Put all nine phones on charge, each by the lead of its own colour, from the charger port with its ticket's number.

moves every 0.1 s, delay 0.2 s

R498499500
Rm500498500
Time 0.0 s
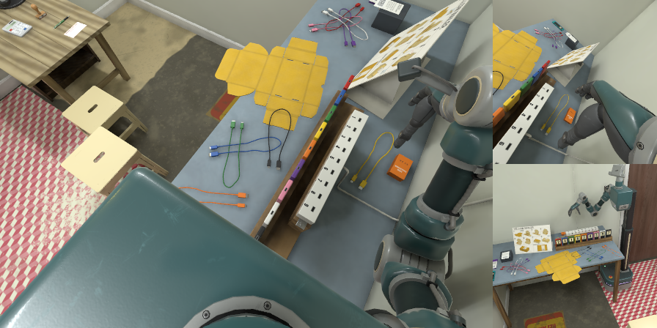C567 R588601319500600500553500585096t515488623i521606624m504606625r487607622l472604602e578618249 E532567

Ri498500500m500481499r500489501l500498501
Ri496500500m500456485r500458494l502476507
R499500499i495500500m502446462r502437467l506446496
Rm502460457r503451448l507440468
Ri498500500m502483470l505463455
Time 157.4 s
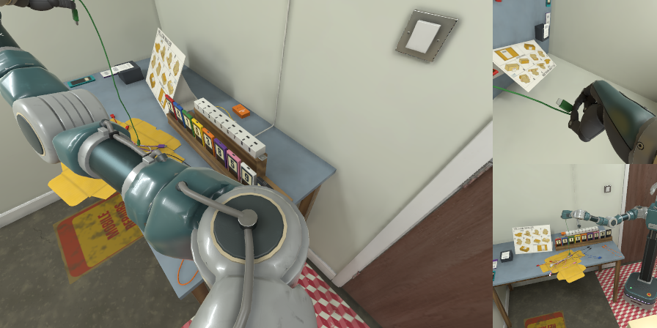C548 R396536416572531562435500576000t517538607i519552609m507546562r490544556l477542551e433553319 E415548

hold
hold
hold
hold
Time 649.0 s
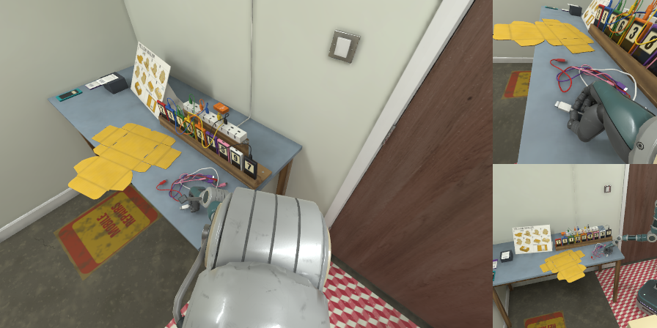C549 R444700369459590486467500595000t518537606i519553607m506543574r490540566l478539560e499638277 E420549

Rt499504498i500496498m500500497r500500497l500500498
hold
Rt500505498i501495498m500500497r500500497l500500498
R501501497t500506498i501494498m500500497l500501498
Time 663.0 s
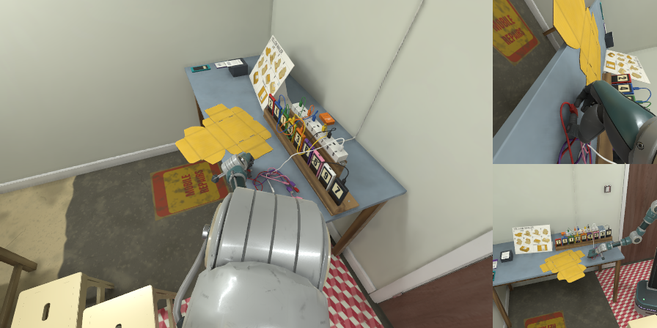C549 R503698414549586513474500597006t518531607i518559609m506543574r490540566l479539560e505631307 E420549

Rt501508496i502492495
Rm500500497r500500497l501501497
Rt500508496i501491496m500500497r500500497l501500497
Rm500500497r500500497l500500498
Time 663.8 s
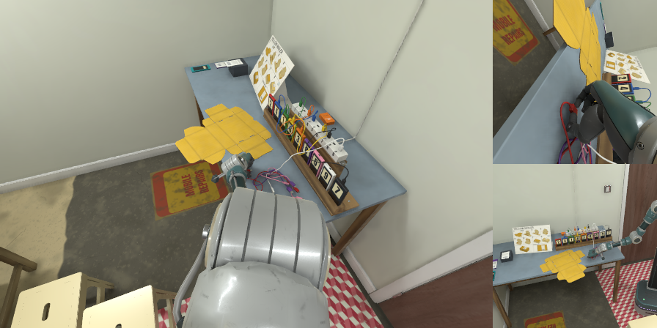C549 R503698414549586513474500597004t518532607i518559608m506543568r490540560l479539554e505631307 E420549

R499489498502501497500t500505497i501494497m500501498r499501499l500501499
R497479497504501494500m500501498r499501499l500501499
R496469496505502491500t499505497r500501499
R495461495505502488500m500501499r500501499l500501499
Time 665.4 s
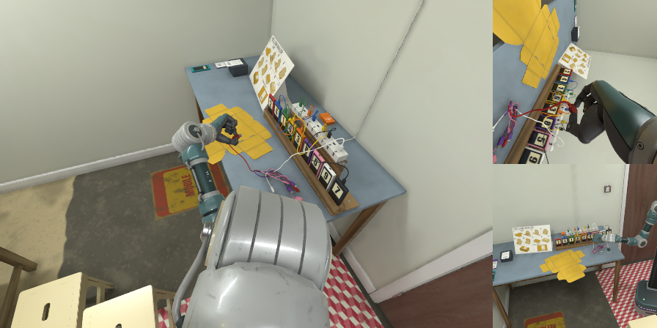C549 R492627399582555517484494599005t518532607i519559608m506545563r490543556l478542551e490632300 E420549

R479442483500501495500
R477442483501500496500
R476443483501500496500
R476445484500500496500
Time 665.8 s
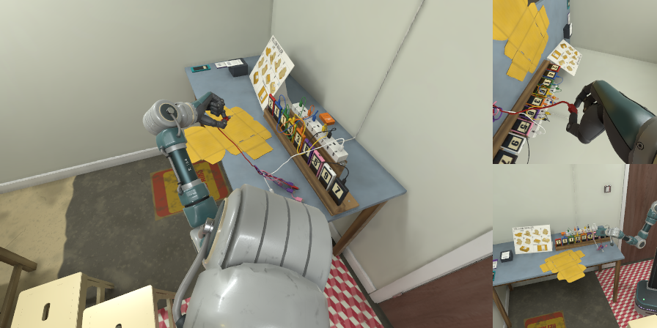C549 R484603393586548516485495599004t518532607i519559608m506545563r490543556l478542551e480627305 E420549

R476449485500500496500
R478453486500500497500
R481459487500500497500e468477503
R485464488e470479499
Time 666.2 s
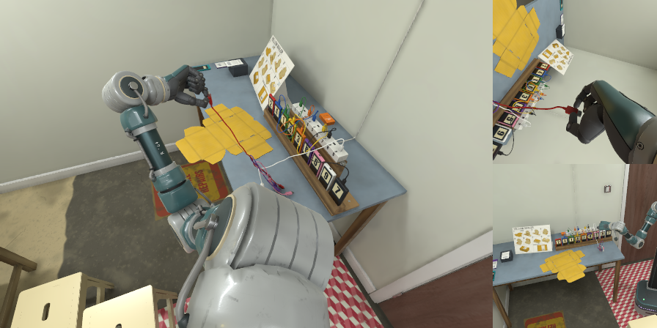C549 R474581386589544516484495599004t518533607i519559608m506545563r490543556l478542551e468618312 E420549

R487471490501500498500e478483501
R491479493
R497489496
hold
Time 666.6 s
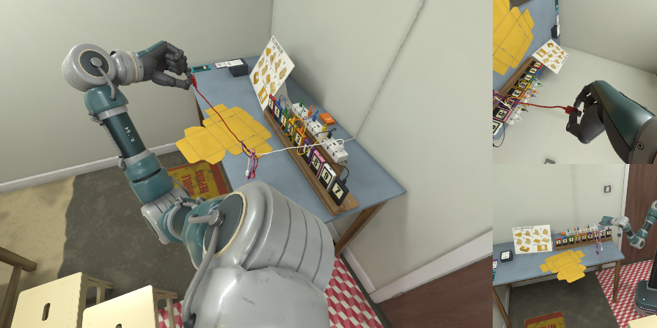C549 R467567382590541517484494599004t519533607i519559608m506545563r490543556l478542551e458610312 E420549

hold
hold
hold
hold
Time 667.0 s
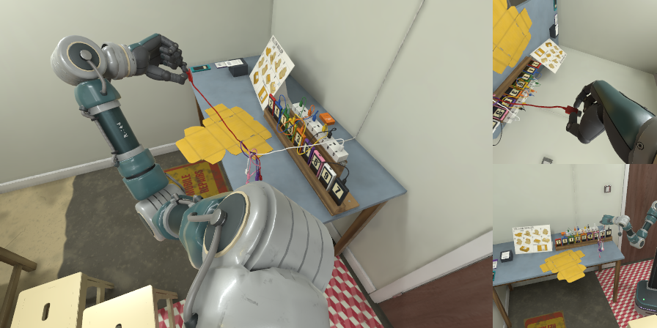C549 R467566382590541517484495599004t519533607i519559608m506545563r490543556l478542551e458610312 E420549

R500500498
hold
hold
hold
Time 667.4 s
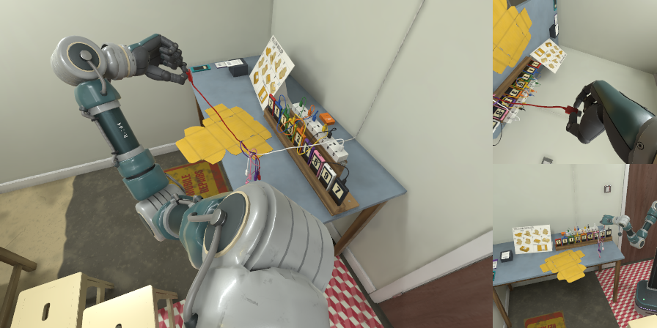C549 R467566382590541517484494599004t519533607i519559608m506545563r490543556l478542551e458610312 E420549

hold
hold
hold
hold
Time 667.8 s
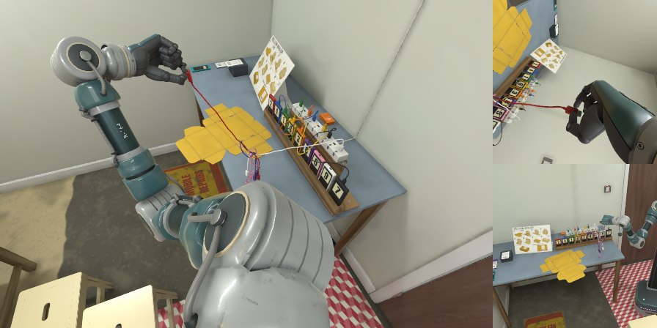C549 R467566382590541517484495599004t519533607i519559608m506545563r490543556l478542551e458610312 E420549

hold
hold
Rt499511494
hold
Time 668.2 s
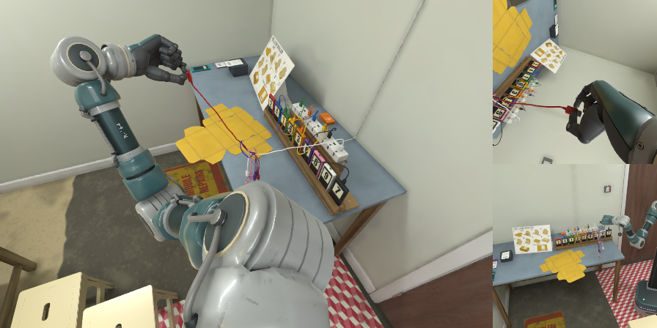C549 R467566382590541517484495599004t519533607i519559608m506545563r490543556l478542551e458610312 E420549

R500498498
R494491495t500510494i502489494
R487483492500499499500e484487497
R483479491e476483491
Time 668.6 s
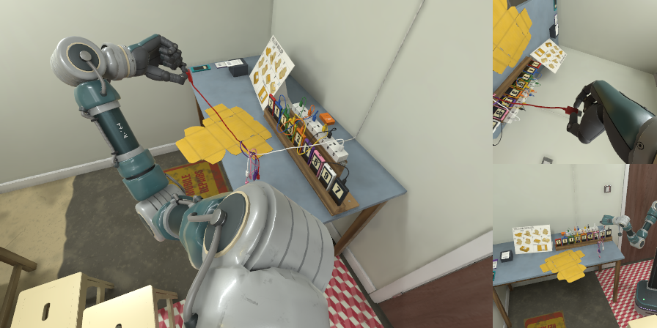C549 R466566382590541517484495599004t517533607i519559608m506545563r490543556l478542551e457609312 E420549

R481478490500499499500t500509494i501490494e477482492
R482477490500499499500i501490495
R483477491500499499500
R483478492500499499500
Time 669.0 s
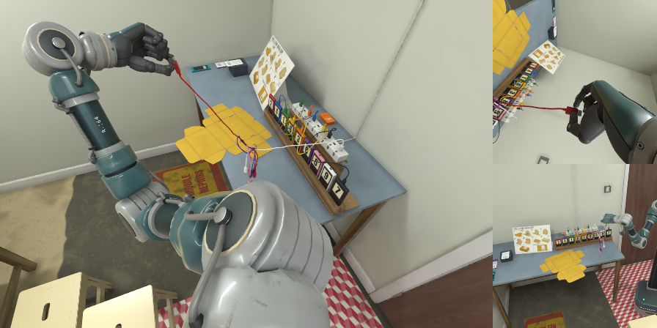C549 R460558379590540517483495598004t517533607i519559608m506545563r490543556l478542551e450604309 E420549

R482478491501499499500
R482478491501499499500
R483479491500499499500e485481494
R489486493e488486493
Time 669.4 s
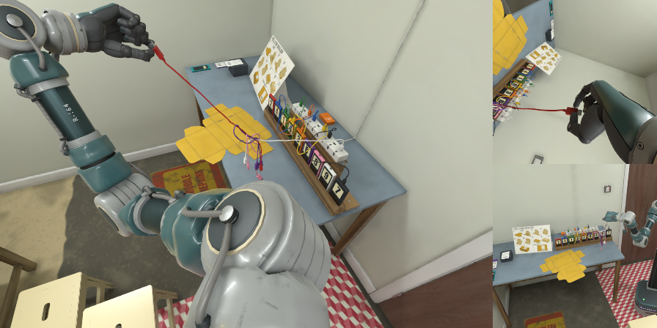C549 R452549376590538519482495598004t517533606i519559609m506545563r490543556l478542551e444596308 E420549

R496493496t501508496
hold
hold
hold
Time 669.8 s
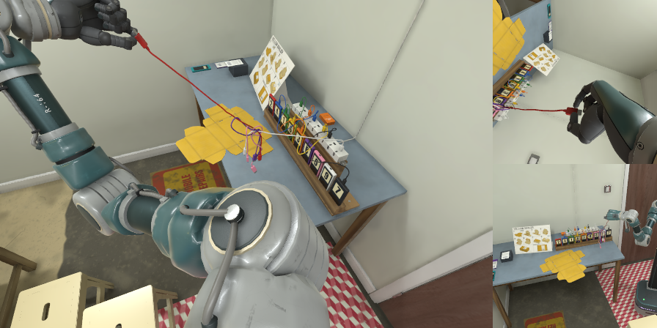C549 R447543374591537520481495598004t517533606i519559609m506545563r490543556l478542551e440591307 E420549

hold
hold
hold
hold
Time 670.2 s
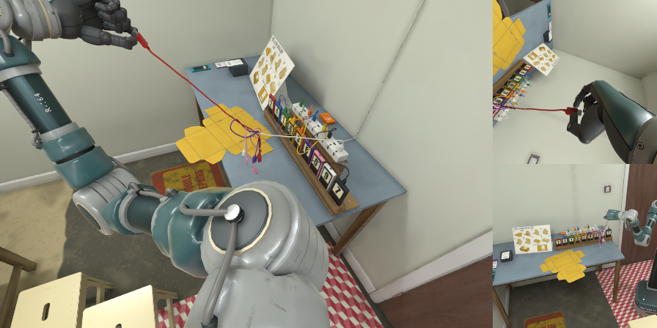C549 R447544374591537520481495598004t517533607i519559609m506545563r490543556l478542551e440591306 E420549

hold
hold
hold
R496495496
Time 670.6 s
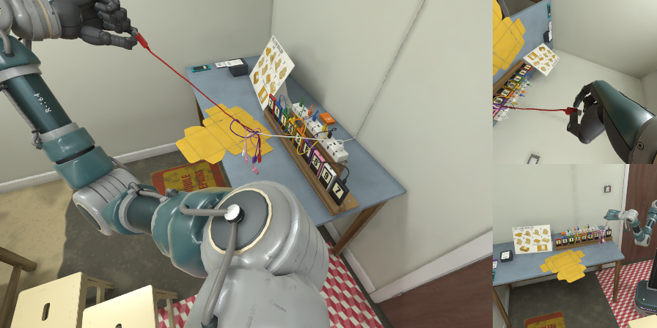C549 R447544374591537520481495598004t517533607i519559609m506545563r490543556l478542551e440591306 E420549

R491490495501499499500
R488488494
R488488494500499499500
R489487494500499499500
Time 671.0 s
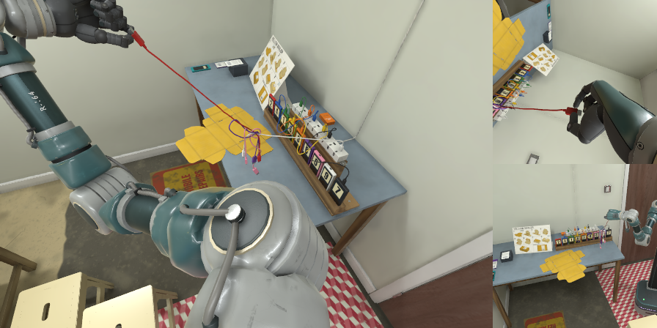C549 R445541373591536521480495598004t517533607i519559609m506545563r490543556l478542551e438588306 E420549

R490487495
R490488495500499500500
R489488494500499499500
R489488494501499499500
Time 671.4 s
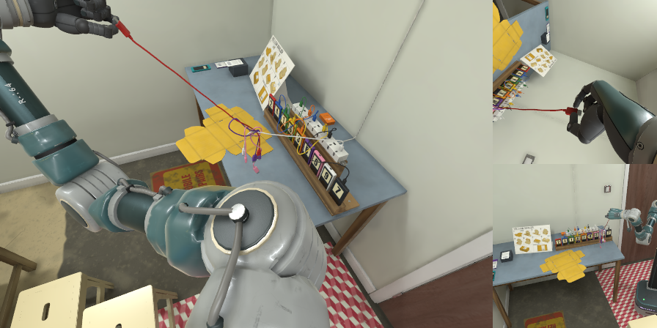C549 R440537372591536521479495598004t517533607i519559609m506545563r490543556l478542551e435583305 E420549

R489488494501499499500
R489488494
R490488494500499499500
R494492496
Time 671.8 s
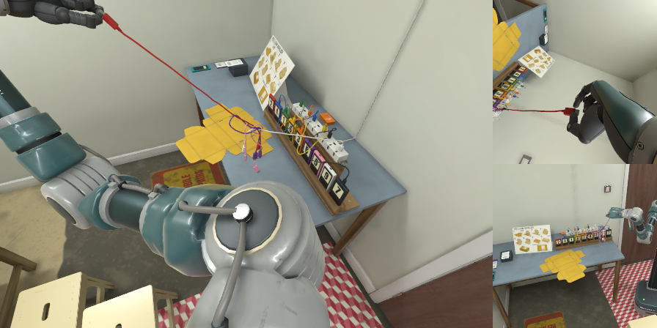C549 R436533370591534523478495597004t517533607i519559609m506545563r490543556l478542551e434580304 E420549

hold
R501499498
hold
hold
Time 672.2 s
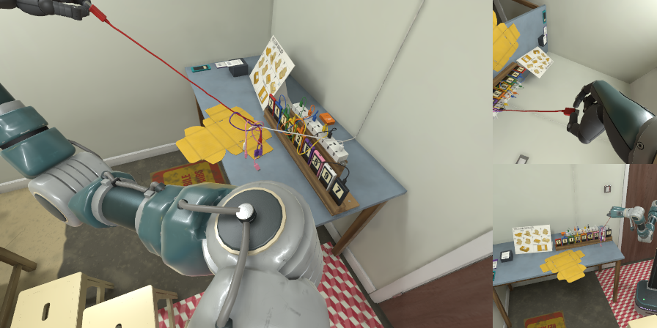C549 R433530369591533524477495597004t518533607i519559609m506545563r490543556l478542551e433577304 E420549

hold
hold
R496496497500499500500
R492492496
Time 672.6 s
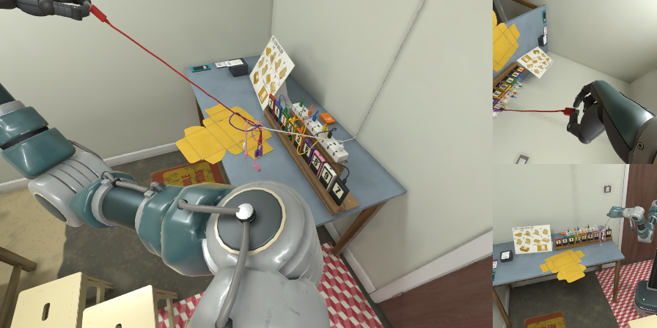C549 R433530369591533524477495597004t518533607i519559609m506545563r490543556l478542551e433577304 E420549

R489490495501499499500
R489491495501499499500
R490492496501498498500
R491491496
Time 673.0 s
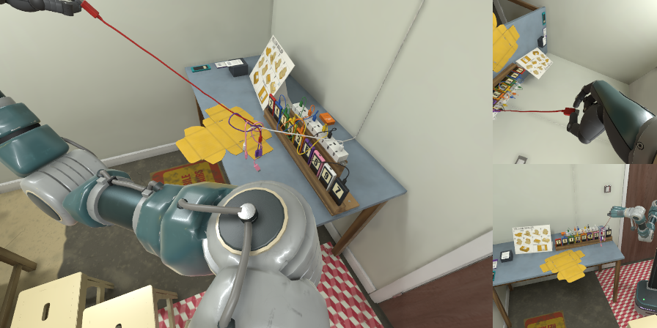C549 R429527368591532525475495597004t518533607i519559609m506545563r490543556l478542551e431573303 E420549

R490491496500499499500
R490491495500499499500
R490491495501498499500t502508495i501490493
R490491495501498499500
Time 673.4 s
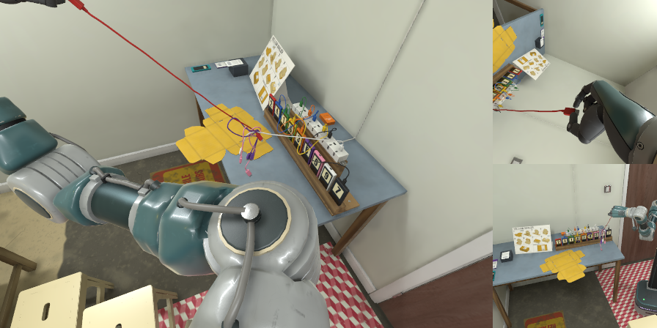C549 R424524367591531527473495596004t518533607i519559609m506545563r490543556l478542551e430570302 E420549

R490491496
R490491496500499499500
R490492496500499498500t499506498i501495499
R491492496501499499500
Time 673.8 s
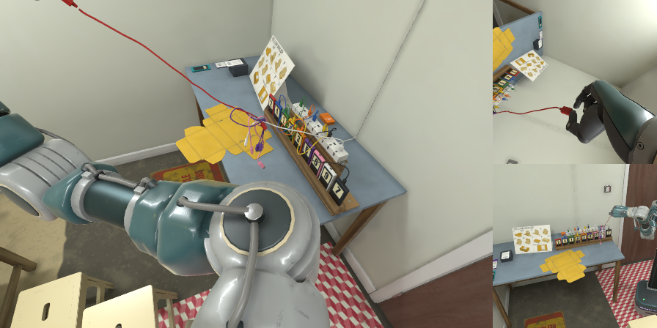C549 R420521366591529529472495596000t519537604i520552604m506545563r490543556l478542551e429566301 E420549

Rt498499503i499500504m500498511r500498510l501497509
R500497497t499501503
Rt499503502
Rt500505500m500501503r500500502
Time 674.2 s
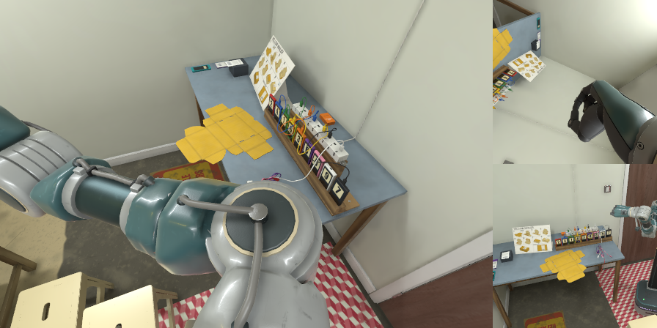C549 R417518366591528530470494595000t518539605i519551607m506543569r490541562l479539556e429562300 E420549

Rt500503498i500497498m500501500l500501499
Ri501496498m500500498r500500497l500500498
Rm500500497l500500497
Rm500500497r500500497l500500497
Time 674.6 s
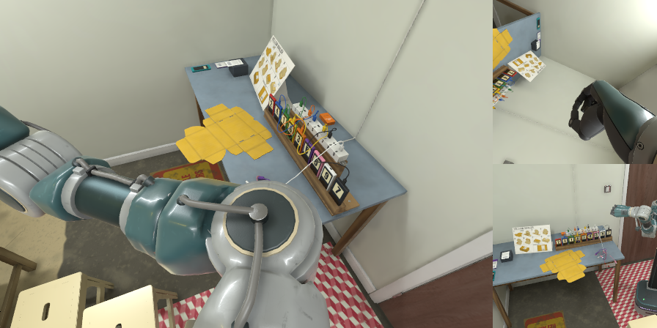C549 R416518366591528530470494595000t517541607i519552608m506543574r490541566l479539560e428562300 E420549

Rm500500497r500500497
Rr500501498l500501498
Rm500500498
Ri500498499
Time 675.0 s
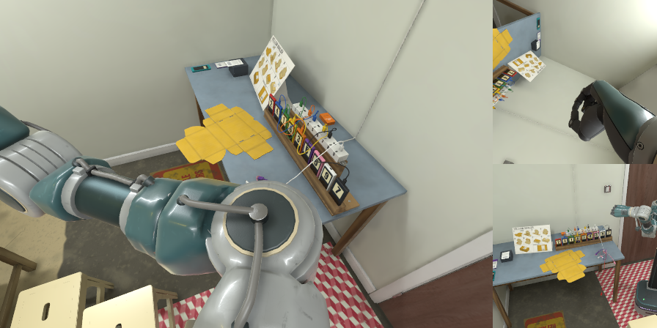C549 R416518366591528530470494595000t517540606i520551608m506543569r490541561l478539556e428562300 E420549

Rt500502499
hold
hold
Ri501499499
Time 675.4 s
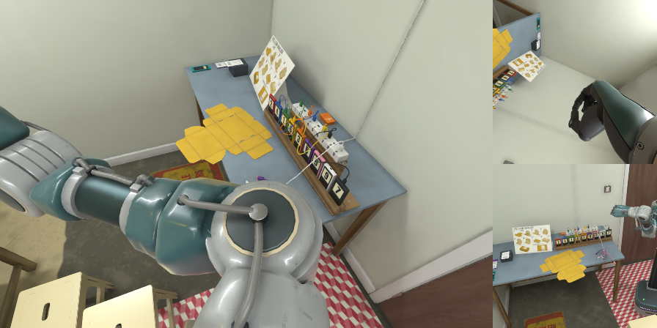C549 R416518366591528530470494595000t517540607i519551608m506543568r490541561l478540555e428562300 E420549

hold
hold
hold
hold
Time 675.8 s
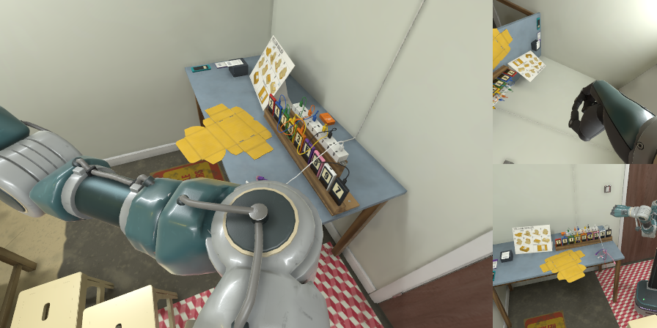C549 R416518366591528530470494595000t517540606i520551608m506543568r490541561l478540555e428562300 E420549

hold
hold
hold
hold
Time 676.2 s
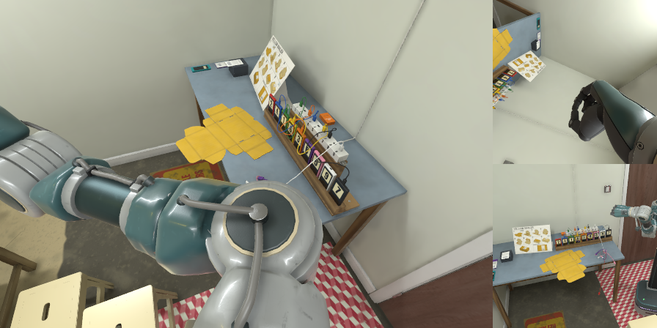C549 R416518366591528530470494595000t517540606i520551608m506543568r490541561l478540555e428562300 E420549

hold
hold
hold
Ri500498499
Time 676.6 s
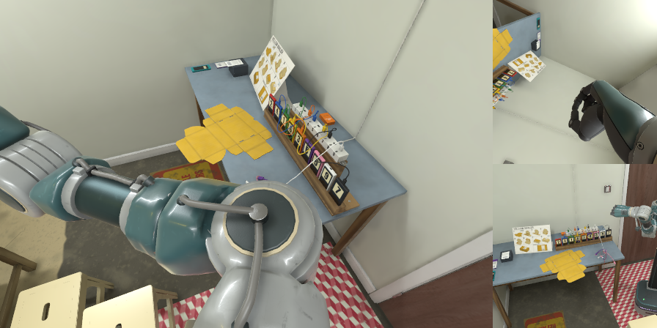C549 R416518366591528530470494595000t517540606i520551608m506543568r490541561l478540555e428562300 E420549

hold
hold
hold
hold
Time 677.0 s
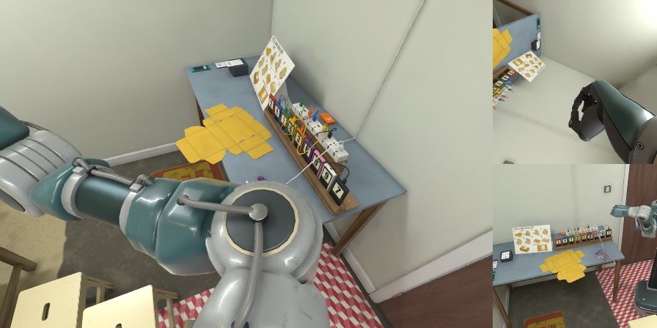C549 R416518366591528530470494595000t517540606i520551608m506543568r490541561l478540555e428562300 E420549

hold
hold
hold
hold
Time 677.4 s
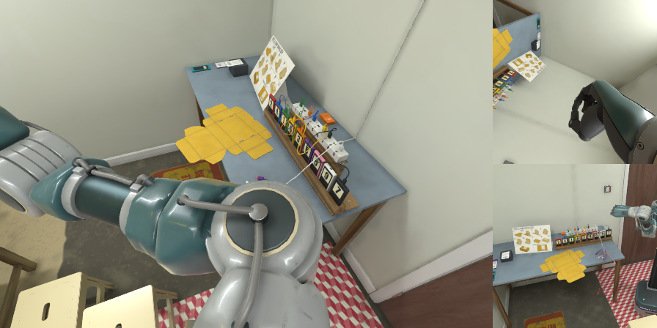C549 R416518366591528530470494595000t517540606i520551608m506543568r490541561l478540555e428562300 E420549

hold
hold
hold
hold
